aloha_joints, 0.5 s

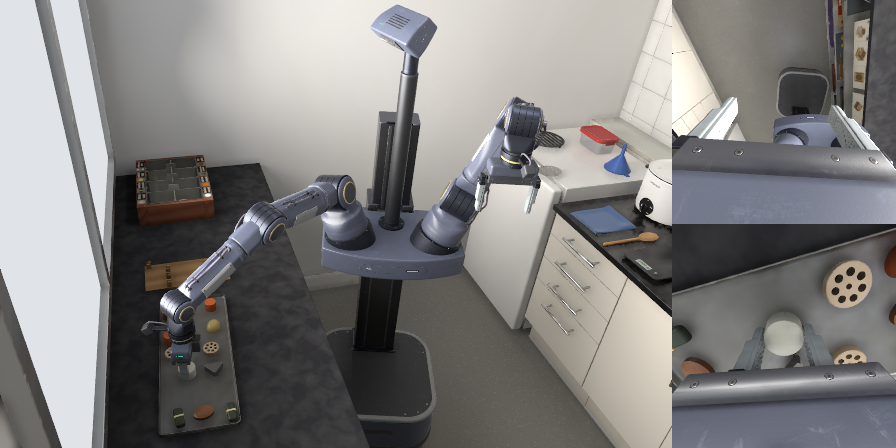R joints 28 70 -32 33 15 68 43, 556 -575 29, 0 0 -100, -100 -10 0, 45. L joints -19 15 3 60 -21 111 15, 428 208 517, 0 0 -100, 0 -100 0, 110. Torso joints 563. Base. Camera 1637 -205 1248, -83 1 -56, -2 100 5
[-0.327, 0.266, 0.053, 1.053, -0.363, 1.935, 0.268, 1.00, 0.497, 1.215, -0.556, 0.582, 0.263, 1.183, 0.749, 0.40, 0.563, 0.000, 0.000, 0.000]

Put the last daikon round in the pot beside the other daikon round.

[-0.327, 0.265, 0.054, 1.054, -0.363, 1.935, 0.269, 1.00, 0.446, 1.021, -0.568, 0.787, 0.233, 1.177, 0.690, 0.40, 0.563, 0.000, 0.000, 0.000]
